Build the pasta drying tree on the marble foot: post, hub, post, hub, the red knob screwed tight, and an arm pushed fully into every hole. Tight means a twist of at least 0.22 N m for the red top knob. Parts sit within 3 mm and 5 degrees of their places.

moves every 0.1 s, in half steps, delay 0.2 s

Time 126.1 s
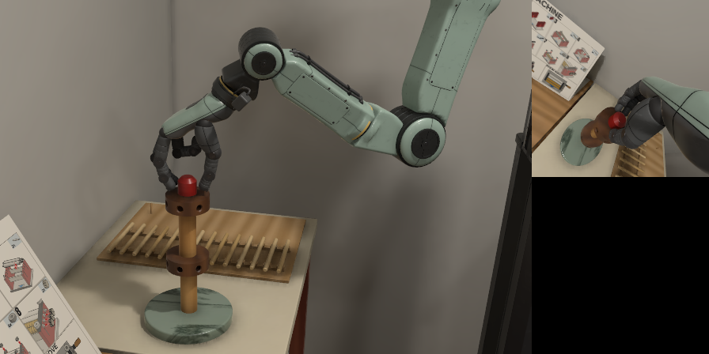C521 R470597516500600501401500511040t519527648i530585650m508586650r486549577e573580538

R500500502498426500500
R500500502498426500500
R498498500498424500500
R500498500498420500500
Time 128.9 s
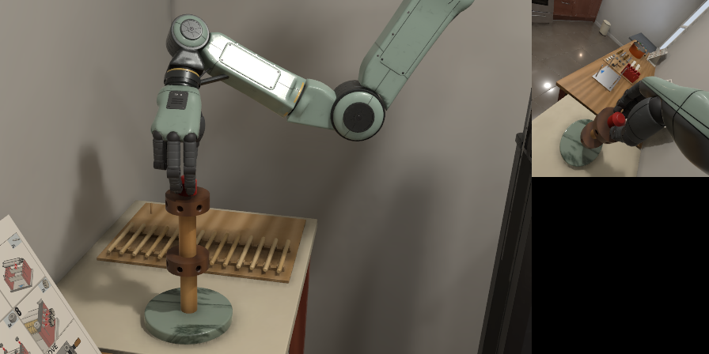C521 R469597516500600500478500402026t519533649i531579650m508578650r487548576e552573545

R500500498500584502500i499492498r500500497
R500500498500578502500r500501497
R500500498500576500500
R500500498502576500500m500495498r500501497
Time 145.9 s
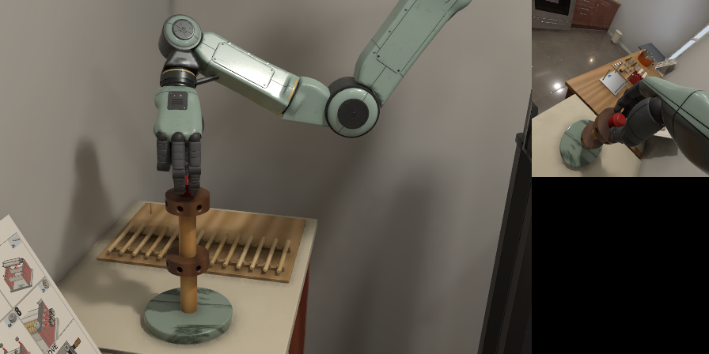C521 R470598516500600500505500400030t520531649i531580650m508580650r487548580e544569545

R498502500500504500500t500505499i499499500m500499499
R500502502500508500500t500511498i499498499m500497498r500500497
R500500502500524500500t501512498i499497499r500500496
R500500500500548500500t501510498m500496499
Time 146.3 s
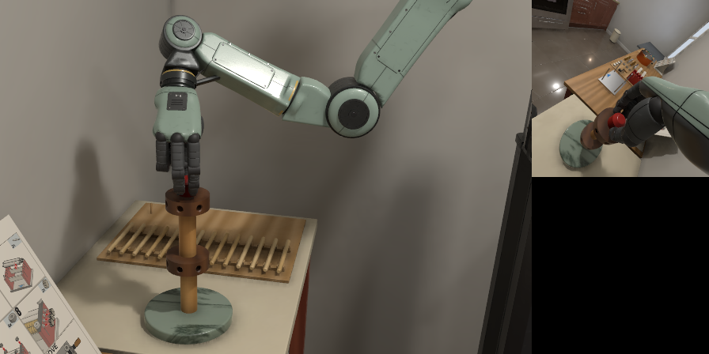C521 R469598516500600500502500400028t519531649i531578650m508578650r487548580e545569545

R500500498502568500500i499495498m500495498r500500497
R500500498502582500500t502510498i499494498r500500497
R500500498500586502500t502512497i499493498m500494498r500500497
R500500498500582502500t502513496r500501497
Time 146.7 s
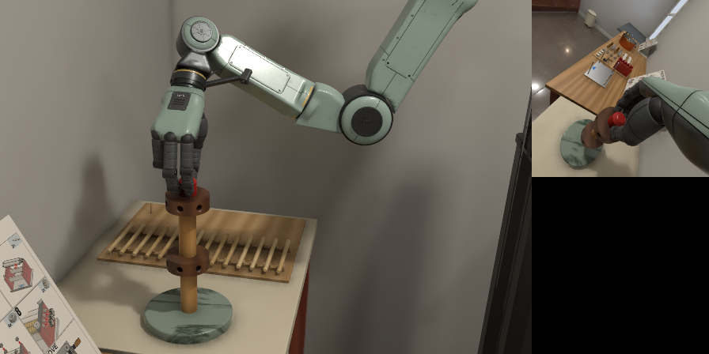C521 R469598516500600500470500405026t519533649i531578650m508578650r487548575e552573545

R500500498500580502500t502513497r500501497
R500500498500576502500t503513497r500501497
R500500498500574500500r500501497
R500500498502572500500
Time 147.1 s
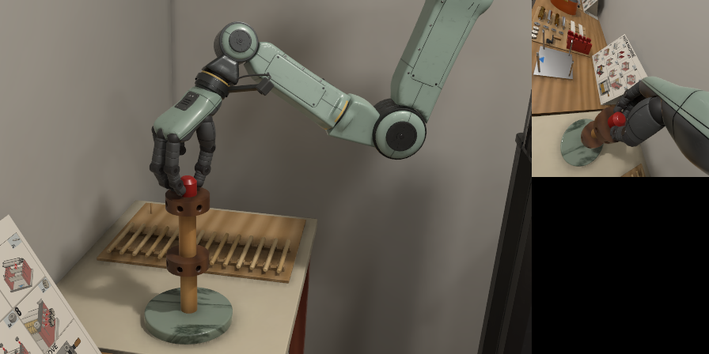C521 R469598516500600500415500447025t519533648i531578650m508577650r487549571e570579542

R499500498502572500500
R499500498502574500500r500502499
R499500498502576500500
R499500498502576500500
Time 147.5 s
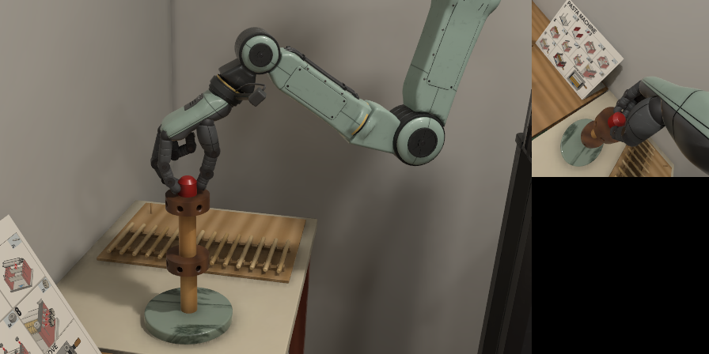C521 R469598516500600500400500493025t519533648i531578650m508577650r487550568e573580540

R499500498502576500500
R499500498502580499500
R499500498500580498500
R498500500500572498500
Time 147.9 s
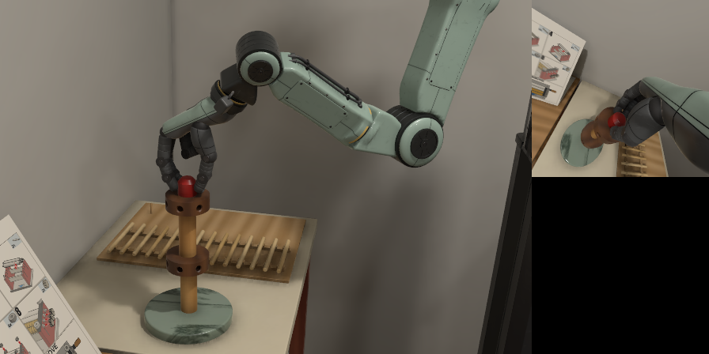C521 R470598516499600500416500555025t519533648i531578650m508577650r487552567e567578532

R498500500502558499500
R499498498502532499500
hold
Rt504513497
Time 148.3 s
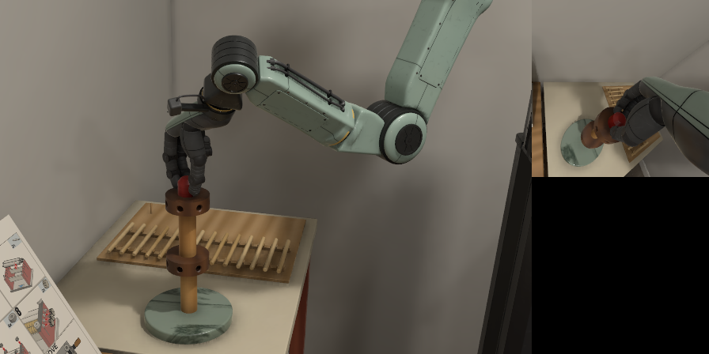C521 R470598516499600500449500586025t519533648i531577650m508577649r487552567e560575527

hold
R498500500t503509498i499496499m499496499
Rt501503500i500499500m500499500
Rt500499500i500501500m500501500
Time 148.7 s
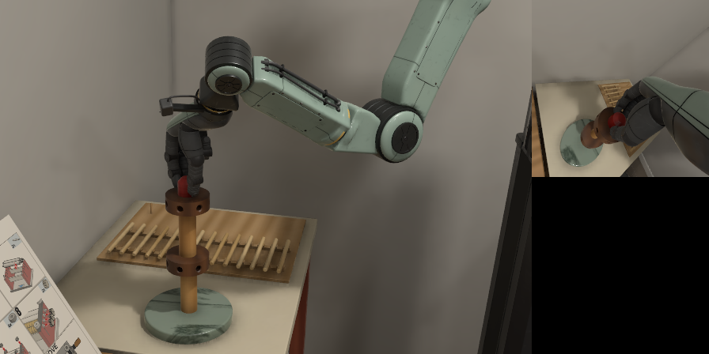C521 R470598516499600500453500588025t519533648i531578650m508577650r487552567e559574526

R498500500500496500500
R498500500500488500500t500499500i500501500m500501500
R500500500500466498500i500501500m500501500
R502500500500442498500t500497500i500503500m500503500
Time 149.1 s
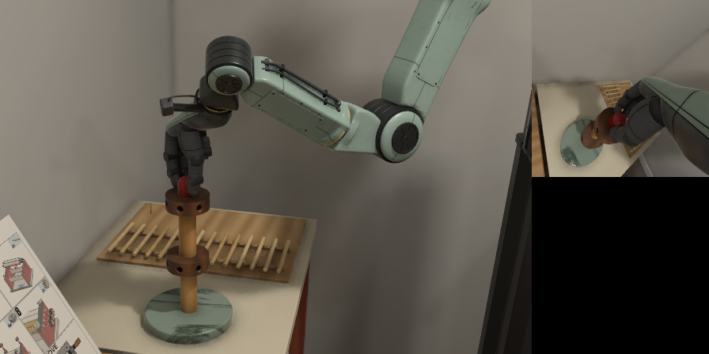C521 R469598516499600500449500586029t518531649i531579650m508579650r487552567e559575527

R502500500500428500500t500494500i500506500m500507500r500498504
R502500500500420502500t501495500r500499506
R501500502498420501500t501499500r500499506
R500500502498422501500r500499506
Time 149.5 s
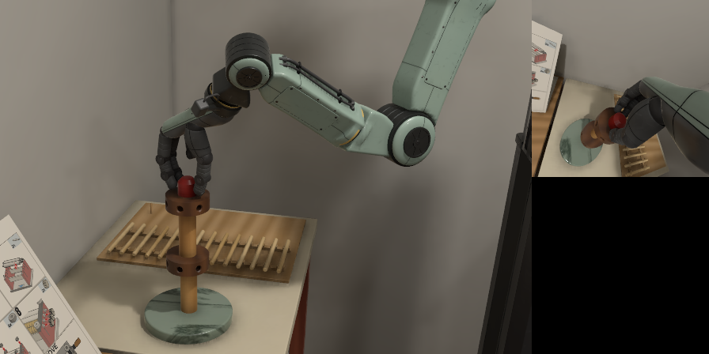C521 R469598516500600501414500550040t519526649i531584650m508585650r487550571e569579533

R498500500500426502500r500498505
R500502500500428502500m500499500r500498504
R502502500498428500500r500499503
R502500500498428500500
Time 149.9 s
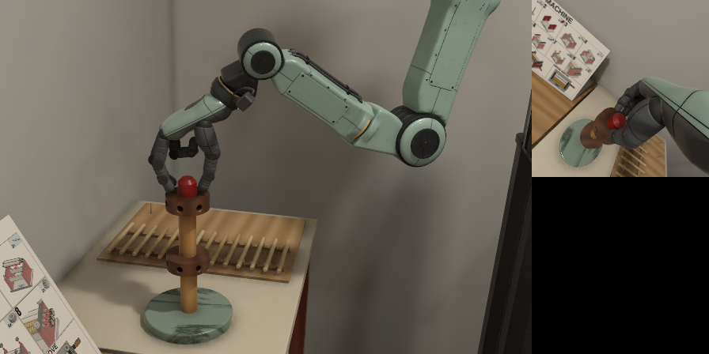C521 R469598516500600501400500503040t519527649i531585650m508586650r487549578e573580538

R500498500498426500500
R500500500498426500500
R498500501498424500500
R500500502498422500500
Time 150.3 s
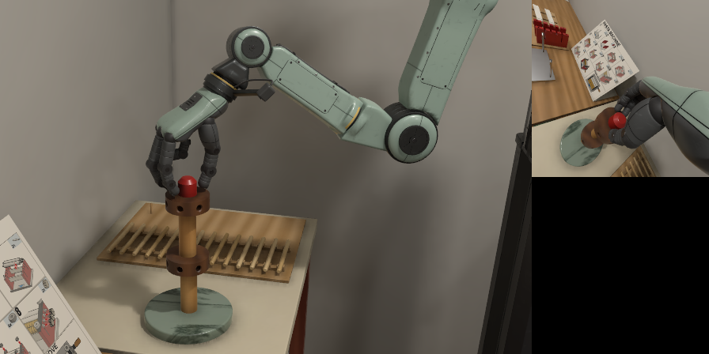C521 R469598516499600501417500444040t519527649i531585650m508585650r487548580e568579542

R500498502500418500500
R500500500500412498500
R500500500499414498500
R500498502499426498500
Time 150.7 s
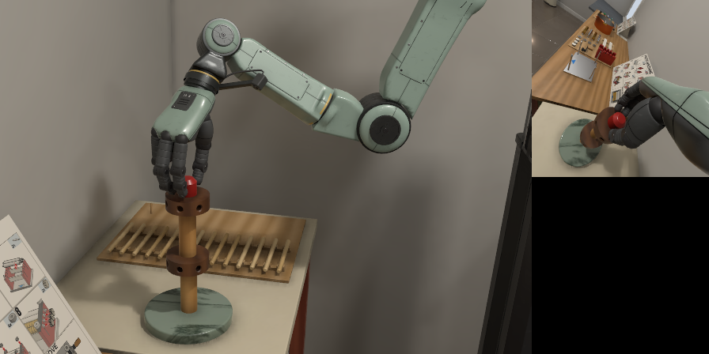C521 R469598516499600501466500406040t519527649i531585650m508585650r487548580e554574545

R500498500500448498500
R500498498500476498500
R502498500500494498500
hold
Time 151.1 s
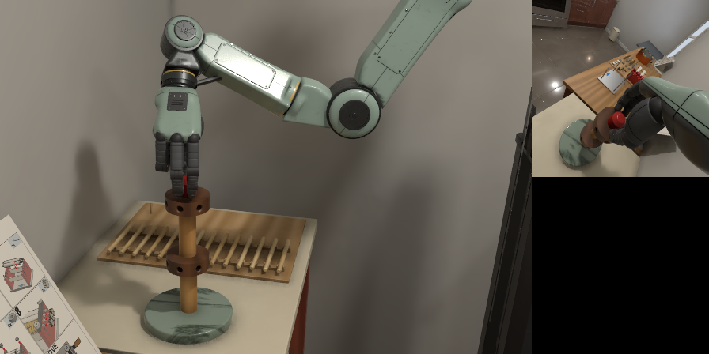C521 R469598516499600500504500400040t519527649i531585650m508585650r487548580e545570545

hold
R500502500t500503500i500496500m500496500
Rt500505500i500495500m500494500
R500500500500502500500t500505500i500495500m500494500
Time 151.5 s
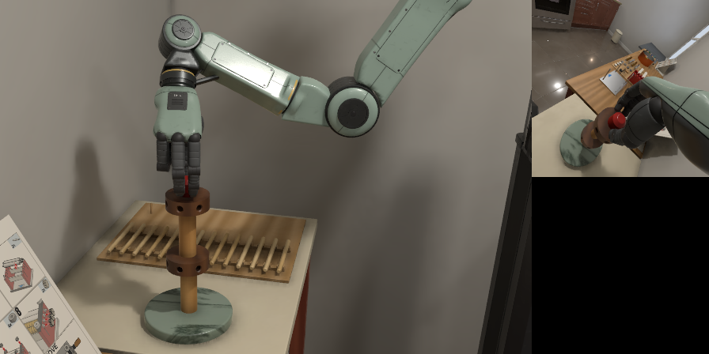C521 R469598516500600500505500400038t519527649i531584650m508584650r487548580e544569545

Rt500505500i500494500m500494500
R502500500500502500500t500504500i500495500m500494500
R502500500500502500500t500501499i500499499m500498499
R502500500500506500500t501513497i499495498m500494497r500500498
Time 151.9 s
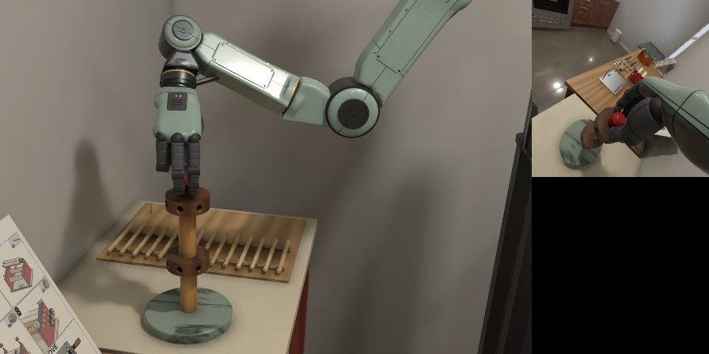C521 R469598516500600500504500400028t519531649i531578650m508578651r487548580e544569545

R501502502500512500500t503525492i498489496m500488494r500500496
R500500502500532500500t504533488i498485495m499484493
R500500500500556500500t504531489r500500496
R502500499500574500500i497485495m499484493r500500497
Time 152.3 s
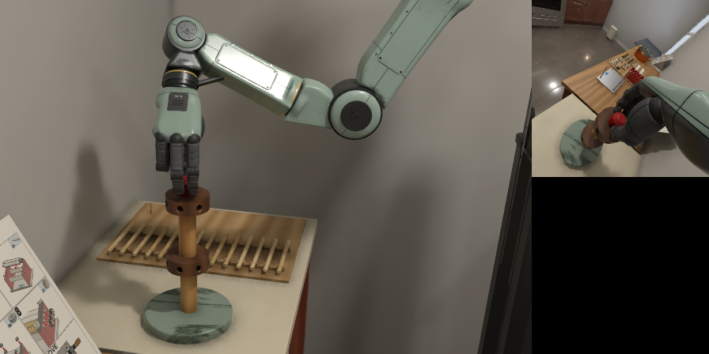C521 R469598516500600500491500400024t519534648i531577649m508578650r487548576e547571545

R502498499500584500500r500500497
R500500498500586502500r500501497
R500500498501582502500
R500500498502578500500r500501497
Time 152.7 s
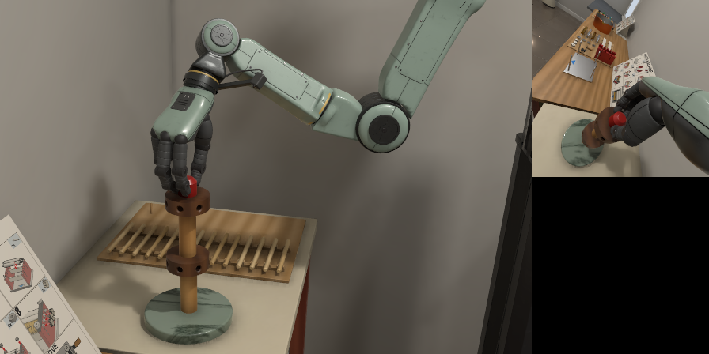C521 R470598516500600500436500423024t519534648i531577649m507577649r487549572e562577544

R498500500500576500500
R498500500500574502500r500501497
R500500500501572502500
R500500500502572500500
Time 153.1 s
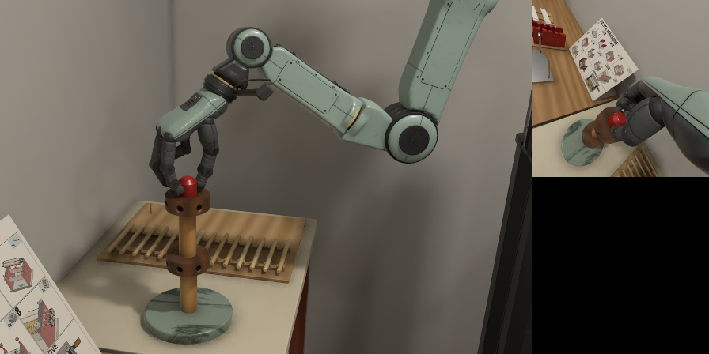C521 R470598516500600499404500472024t519534648i531577649m507577649r487550569e572580541

R498500500502574500500t504530489i498484495r500501499
R498500500502574500500
R498500500500576500500
R498500500500578498500
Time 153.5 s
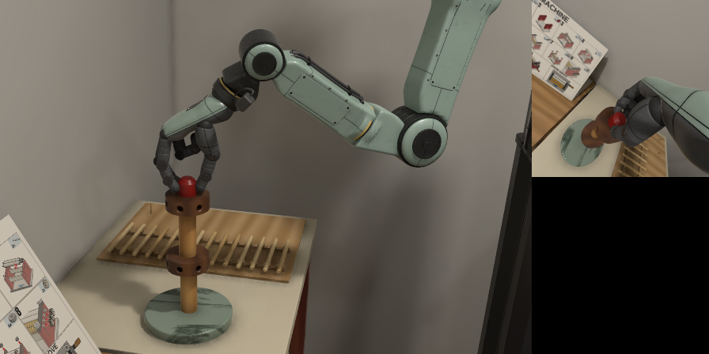C521 R470598516499600500404499527023t519534648i532577649m507577649r487551567e573580537

R498500500502580499500
R498500501502578499500
R500498502500568498500
R500498502500548498500
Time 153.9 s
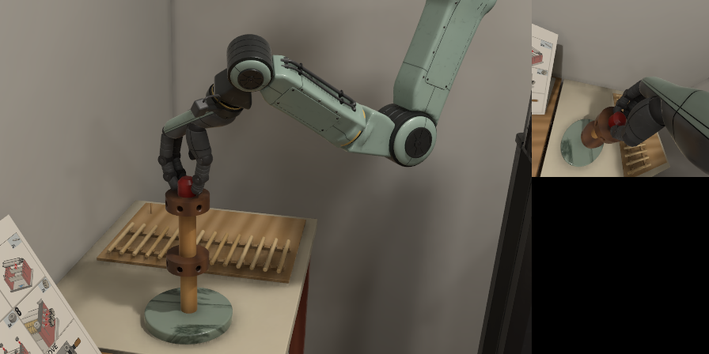C521 R470598516499600500435499576023t519534648i532577649m507577649r487551567e564577529

R500498502500522498500
hold
hold
Rt504524493i497489497m500489496
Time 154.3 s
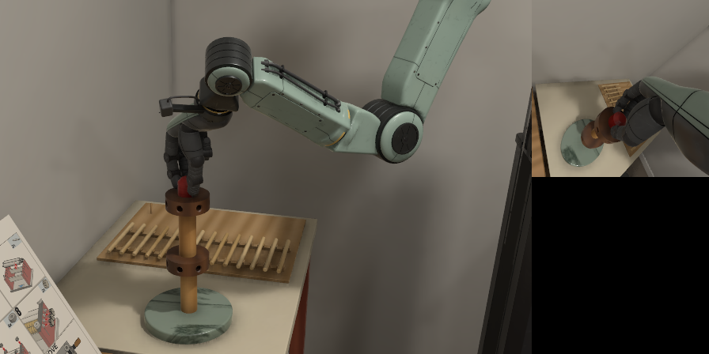C521 R470598516499600500454500589023t518534648i532577649m507577649r487551567e559574526

R500498502500498498500t501508498i499496499m500496499
R500498502500496498500t500499500i501500500m500500499
R500500502500490500500i500501500m500500499
R500500502500468500500m500501500
R502500500500444500500t500501500i500501500m500501500
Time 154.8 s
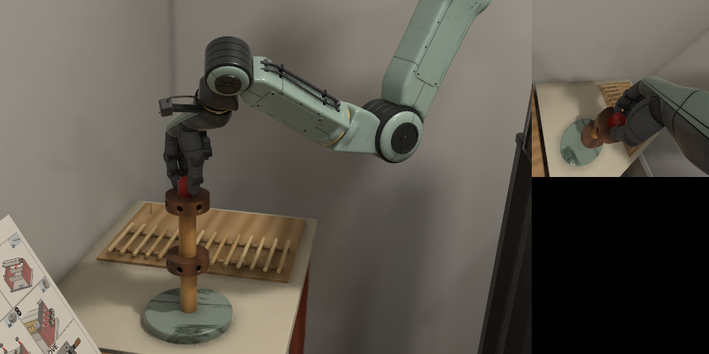C521 R469598516500600500452500587027t518532648i532578650m507578650r487551567e559575527

R502500500500428500500t500499500i500503500m500503500
R502500500500420500500t500495500i500506500m500507500r500499504
R500500502500418502500t500494500i499506500m501506500r500497507
R500500500498422501500t501496500r500497508
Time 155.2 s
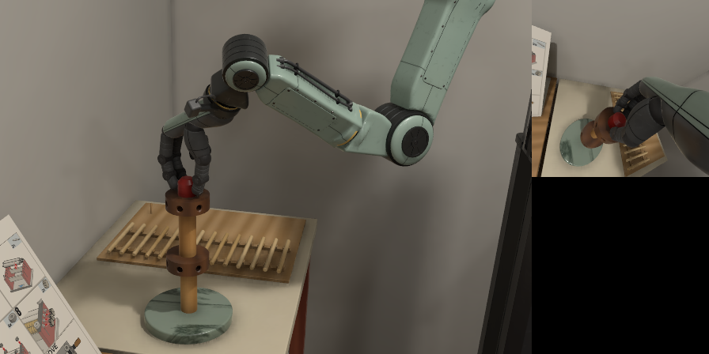C521 R470598516500600501419500559031t518530649i532580650m507580650r487551567e568579533

R500500500498426501500t501499500r500499507
R500500500498426501500t501501500r500500505
R500500500498428500500
R500500500498428500500r500500502
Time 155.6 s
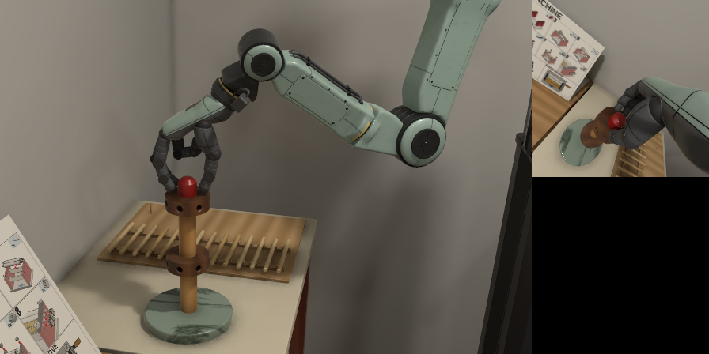C521 R469598516500600501400500504041t519526648i531585650m508586650r487548577e574580539

R500500500498426500500
R500500500498426500500
R500500500498424501500
R500500500498422500500
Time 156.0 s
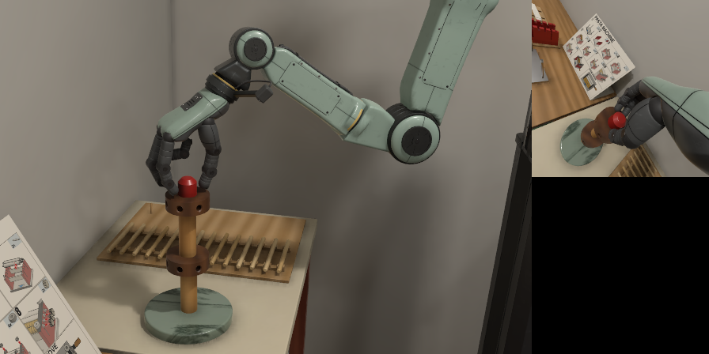C521 R470598516500600501413500451040t519527648i531585650m508586650r487548580e568579542

R500498500498418500500
R500498500498412500500
R500500500500414498500
R498498501500424498500
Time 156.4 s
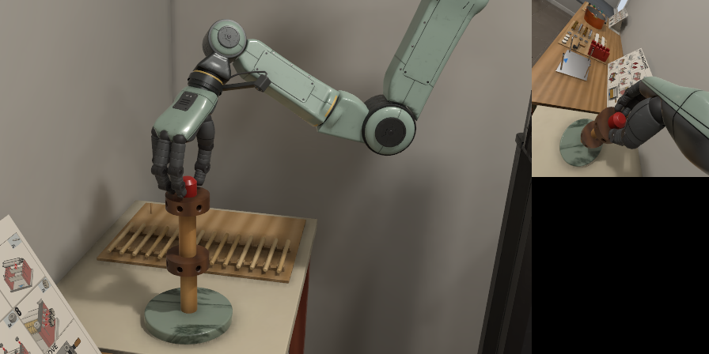C521 R470598516499600500456500410040t519527648i531585650m508586650r487548580e555575545

R500498500499444498500
R502498499499472498500
hold
hold
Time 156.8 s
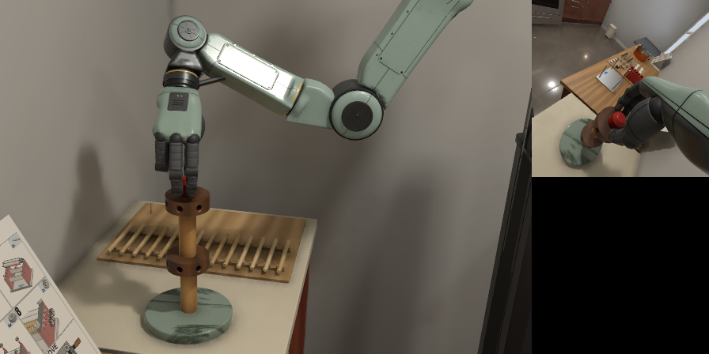C521 R469598516499600500504500400040t519527648i531585650m508586650r487548580e544569545

hold
Rt500502500i500498500m500497500
Rt500506500i500495500m500494500
Rt500509500i500492500m500491500
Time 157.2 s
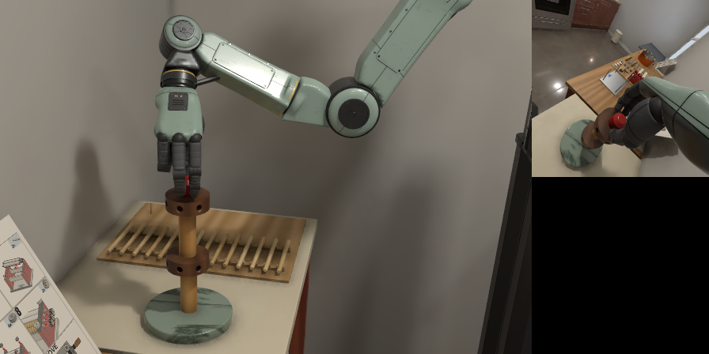C521 R470598516500600500505500400040t519527648i531585650m508585650r487548580e544569545

R500500500500502500500t500510500i500490500m500495500
Rt500498500i500496500m500501500
Rt500505498i499499499m500496498
R500500500500502500500t502518494i498494497m499490496r500500497
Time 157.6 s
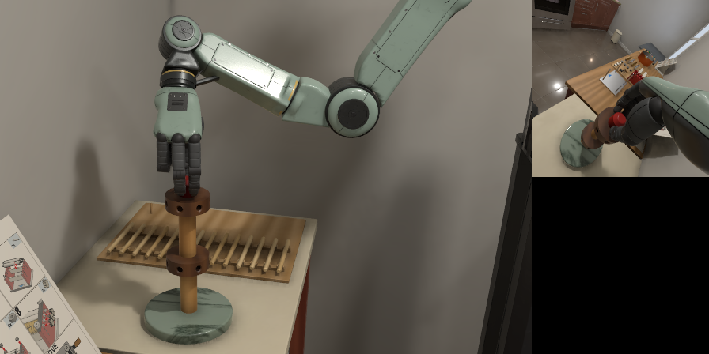C521 R470598516500600500504500400028t519532649i531578650m508579650r487548580e544569545

R498500501500504500500t502525493i498490497m499488496r500500496
R498500500500506500500
R500502500500508500500t502524493i498489497m500488496r500500496
R498504500500514500500t503527491i498487496m500486495
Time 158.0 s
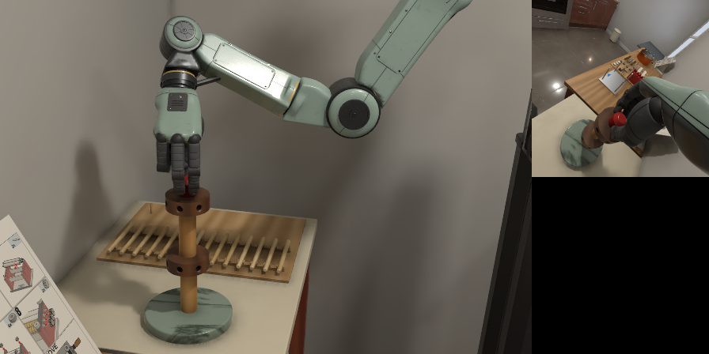C521 R470598516500600500503500400025t520534648i531578649m508578649r487548577e544569545

R498506500500524500500t504530490i498486496m500485494r500500497
R498506500500542500500r500501497
R498504500500554500500t504530489m499485494r500501497
R500504500500536500500r500501497
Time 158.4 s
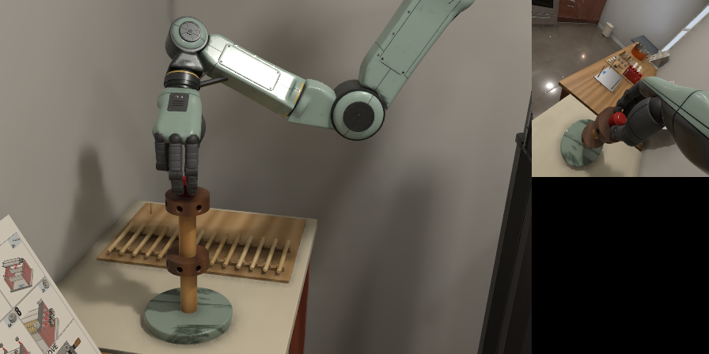C521 R470598516500600500491500400024t519534648i531577649m508578649r487548573e547571545

R498504500500514502500
Ri498486495r500501498
R498504500
R498504500500502500500
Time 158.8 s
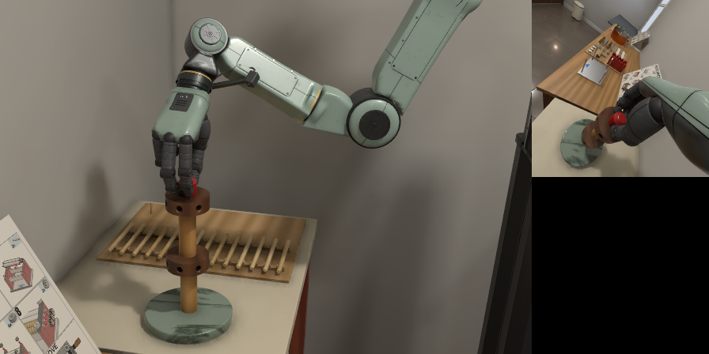C521 R470598516499600500466500406024t519535648i531577650m508578649r487550569e554574545

R498506500500514498500r500501499
R498506500500528498500
R498506500500544500500
R498506500500550500500
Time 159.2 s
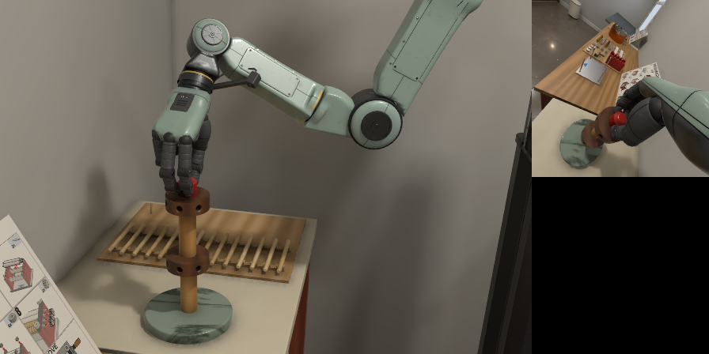C521 R470598516500600500462500407024t519535648i531577649m508578649r487551568e555575545

R498506501500534500500
R498506501
hold
hold
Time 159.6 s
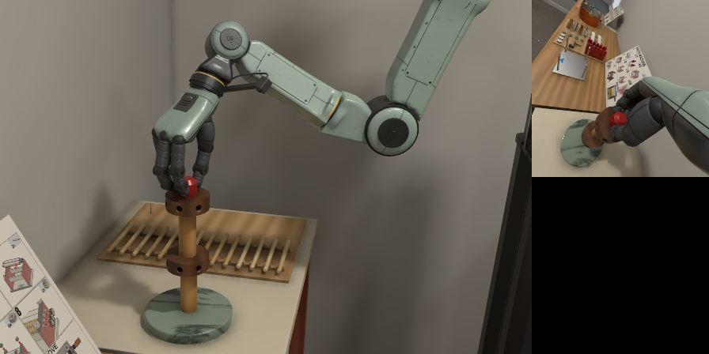C521 R470598516500600500437500422024t519535648i531577649m508578649r487551567e562577544

R498506501500516500500
R498506501500530500500
R500506502500544498500
R498506501500552498500
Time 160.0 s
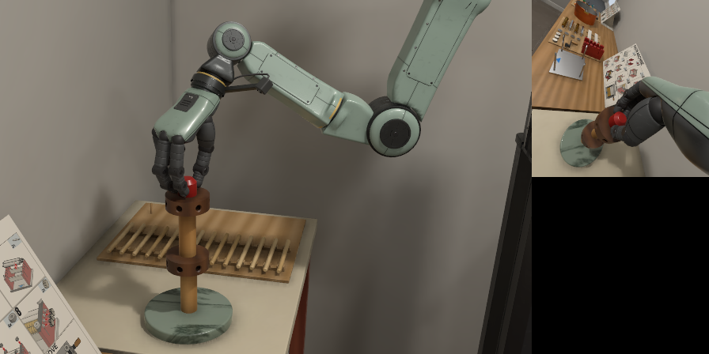C521 R470599516499600500431499428024t519535648i531576649m508578649r487551567e565578543

R498506501500536500500
hold
hold
R497506503502512499500
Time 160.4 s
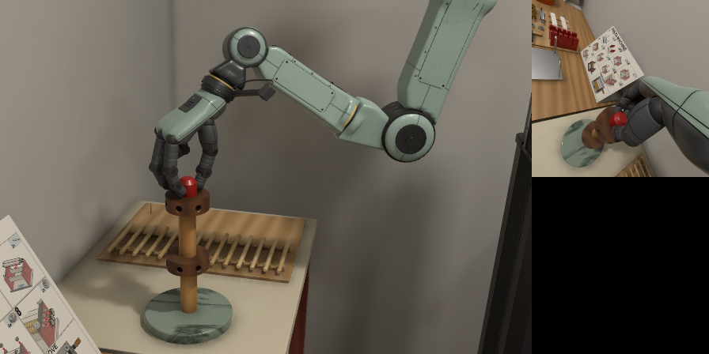C521 R470599516500600499414499448023t517535648i532576649m507578649r487551567e570580542

R500506502502524499500
R500506502500530500500t508529490
R497506503500532500500
R497506503500522498500
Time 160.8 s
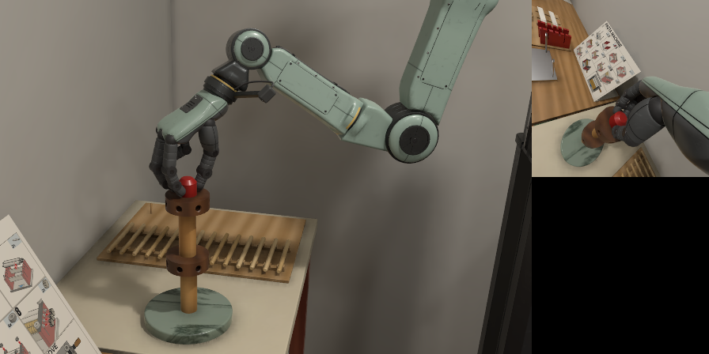C521 R470599516500600500410500456022t516536647i532576649m507578649r487551567e571580542

hold
Rt510529490m500484494
hold
R499506504502504500500
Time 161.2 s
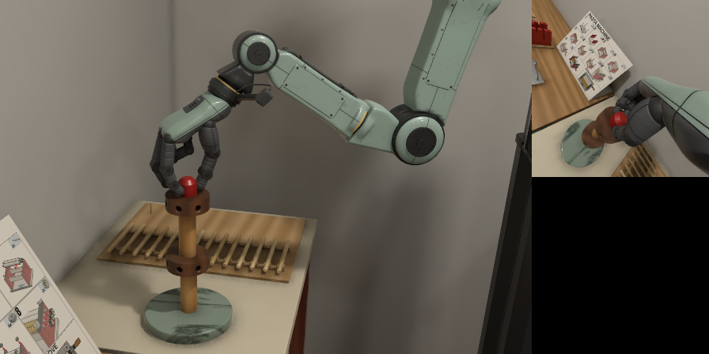C521 R470599516499600499405499469022t516536647i532575648m507578649r487551567e573580541

R500506502502512499500t511529490i496487496
R500506502500522498500
R499506504500530498500
R499506504500534498500
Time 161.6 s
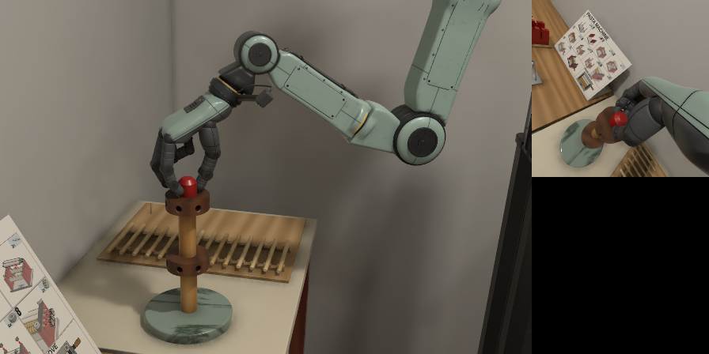C521 R470599516499600500403499474022t516536648i532576649m508578649r487551567e574580541

R499506504500524498500
Rt511530490
hold
hold
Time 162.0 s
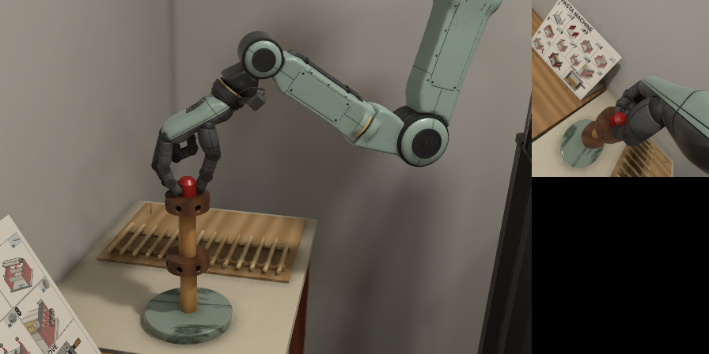C521 R470599516499600499400499491022t517535648i532575649m508577649r487551567e575581540

R499506504502514499500t512530489
R499506504502524499500
R500506502500532498500
R499506504500534498500
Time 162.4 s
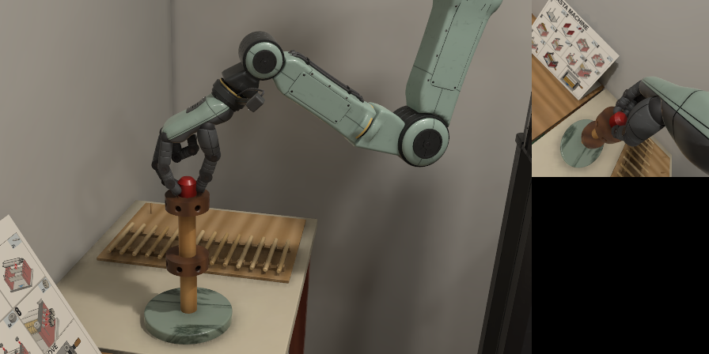C521 R470599516499600500400499499022t517535648i532576649m508578649r487551567e575581539

R499506504500522498500
R501506504500510498500
Rt513530489
hold
